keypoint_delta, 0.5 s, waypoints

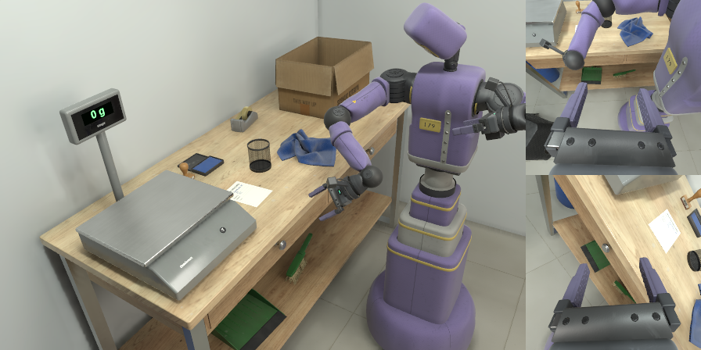R 99 796 1089, -83 55 7, -31 -57 76, 68. L 477 560 1068, -72 41 56, 66 13 74, 68. Camera 1021, -4 53 85, 100 8 0

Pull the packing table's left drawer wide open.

R500582500501499500501499500 L500582500
